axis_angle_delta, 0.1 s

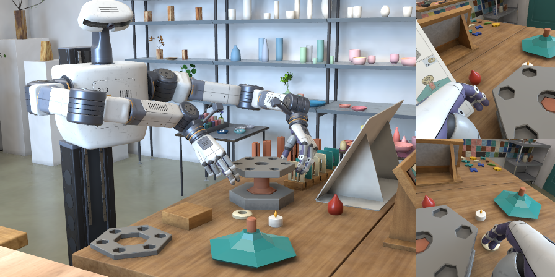R 546 136 96, 16 45 -88, 93 -36 -1, 67, tips 15 6 124, 24 88 125, 7 88 125, -10 41 66, -21 39 59. L 593 347 95, -6 -45 -89, -100 10 2, 67, tips 15 -6 125, 23 -88 125, 6 -88 125, -10 -41 66, -21 -39 59. Base. Camera 1775 -895 547, -77 60 -21, 62 79 -2

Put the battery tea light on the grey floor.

right position: -0.2 -0.4 1.9; rotation: -0.56 0.77 0.32 0.1; gripper: 6.8; thumb: 0.0 0.0 0.0; index: 0.0 0.0 0.0; middle: 0.0 0.0 0.0; ring: 0.0 0.0 0.0; little: 0.0 0.0 0.0
left position: 0.1 0.2 1.6; rotation: 0.94 -0.33 0.03 0.1; gripper: 6.8; thumb: 0.0 0.0 0.0; index: 0.0 0.0 0.0; middle: 0.0 0.0 0.0; ring: 0.0 0.0 0.0; little: 0.0 0.0 -0.1
